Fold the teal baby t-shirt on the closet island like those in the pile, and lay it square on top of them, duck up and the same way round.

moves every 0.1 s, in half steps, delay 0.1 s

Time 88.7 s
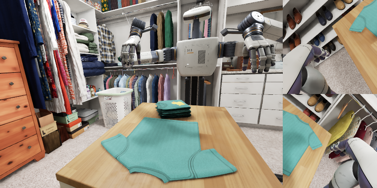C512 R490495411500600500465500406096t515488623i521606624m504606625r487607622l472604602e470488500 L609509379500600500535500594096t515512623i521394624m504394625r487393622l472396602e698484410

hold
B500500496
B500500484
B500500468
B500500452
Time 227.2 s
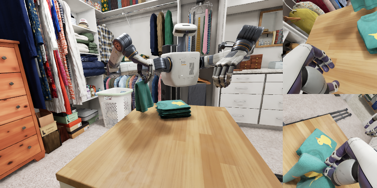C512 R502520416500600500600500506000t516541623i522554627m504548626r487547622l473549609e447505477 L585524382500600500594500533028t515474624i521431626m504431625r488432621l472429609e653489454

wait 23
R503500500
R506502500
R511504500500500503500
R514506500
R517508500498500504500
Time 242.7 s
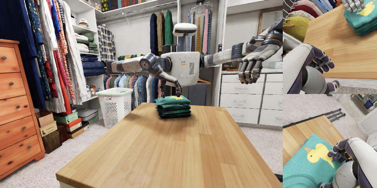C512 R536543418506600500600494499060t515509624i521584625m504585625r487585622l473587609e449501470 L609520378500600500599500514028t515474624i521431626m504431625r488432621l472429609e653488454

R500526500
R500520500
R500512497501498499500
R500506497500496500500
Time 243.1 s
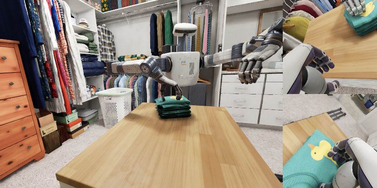C512 R536547418507600500600493499060t515509624i521584625m504585625r487585622l473587609e449501470 L609520378500600500599500514028t515474624i521431626m504431625r488432621l472429609e653488454

R500502494500494500500
R502502496500494500500
R500500494500494500500
R500500494500494500500
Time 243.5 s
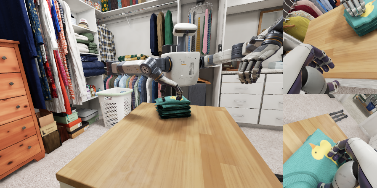C512 R536547417507600500600493503060t515509624i521584625m504585625r487585622l473587609e449501468 L609520378500600500599500514028t515474624i521431626m504431625r488432621l472429609e653488454

R500500494500494500500
R502500496500494500500t499500501
R502502496500494500500
R500502494500494500500
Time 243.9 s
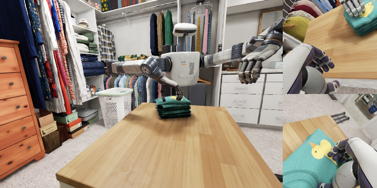C512 R536547416507600501600493507060t515509625i521584625m504584625r487585622l473587609e450501467 L609520378500600500599500514028t515474624i521431626m504431625r488432621l472429609e653488454

R500502494500494500500
R500500494t500499500i500498501m500499500r500497500l500496500
R502500496500496500500t500506499i500495500m500498499r500494500l500494500
R502500496500496500500t501514499i500492500m500496500
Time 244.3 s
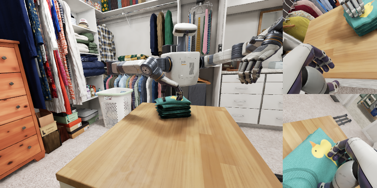C512 R536547415507600501599493510060t515509625i521584626m504584625r487583622l473584609e451501465 L609520378500600500599500514028t515474624i521431626m504431625r488432621l472429609e653488454

R500500497500496500500t501518498i500490499m500495500r500495500l500497500
Rt501512499m500494500r500494500l500495500
Rt500505499i500493500m500493500r500492500l500492500
Rm500494500r500492500l500491500
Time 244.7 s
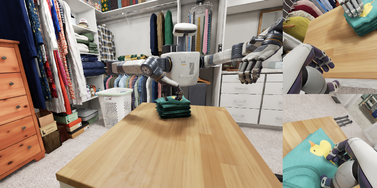C512 R536547415507600501599493512036t516525624i521574625m504578625r487576622l473578609e451501464 L609520378500600500599500514028t515474624i521431626m504431625r488432621l472429609e653488454

Rt499498500m500495500r500493500l500493500
Ri500498500m500496500r500495500l500495500
Rr500496500
Rt500499501l500498500
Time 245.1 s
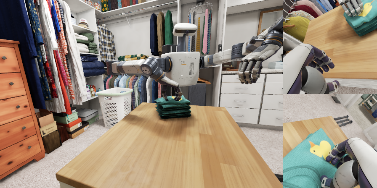C512 R536547415507600501599493512032t515524624i521570625m504572625r487568622l473570609e451501464 L609520378500600500599500514028t515474624i521431626m504431625r488432621l472429609e653488454

Ri500499500m500499500r500498500l500498500
Rt500499500r500499500l500499500
Rt500494501i500506501m500506501r500507501l500505501
R499502499t500487500i500514500m500513500r500513501l500514501
Rt500485500i500516500m500516500r500519500l499521500
Rt500488500r500516499l500516499
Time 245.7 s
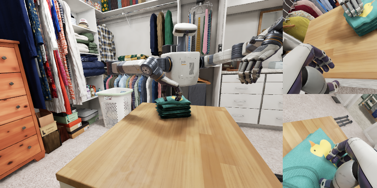C512 R536548415507600501599493512048t515515625i521579626m504579625r487575623l473577611e451501464 L609520378500600500599500514028t515474624i521431626m504431625r488432621l472429609e653488454

Ri500506500
hold
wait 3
R497500500
hold
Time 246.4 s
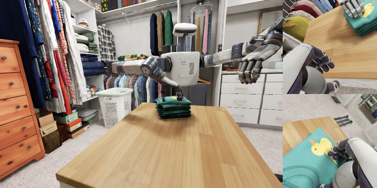C512 R536548415507600501599493512066t515506625i521587626m504587625r487588622l473589609e451501464 L609520378500600500599500514028t515474624i521431626m504431625r488432621l472429609e653488454

hold
hold
R497500500
hold
hold
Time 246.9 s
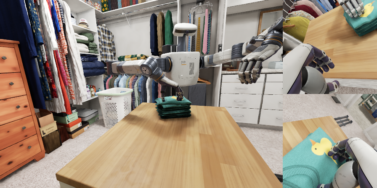C512 R536548415507600501599493512066t515506625i521587626m504587625r487588622l473589609e451501464 L609520378500600500599500514028t515474624i521431626m504431625r488432621l472429609e653488454

hold
R500490500t500493500i500507500m500507500r500507500l500507497
R500478500
R500468500
